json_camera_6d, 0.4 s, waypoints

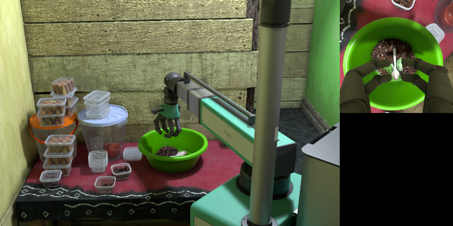R -16 97 1875, -13 93 35, -61 -35 71, 20, tips 18 -18 130, 18 18 131, -18 18 130, -18 -18 131. Camera 959, -2 -92 -39
{"arm": {"position": [-0.016, 0.097, 1.875], "rotation": [-0.781, 0.125, -0.612, -0.611, -0.351, 0.709], "gripper": 0.020, "thumb": [0.018, -0.018, 0.130], "index": [0.018, 0.018, 0.131], "middle": [-0.018, 0.018, 0.130], "ring": [-0.018, -0.018, 0.131]}}

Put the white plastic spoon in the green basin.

{"done": true}
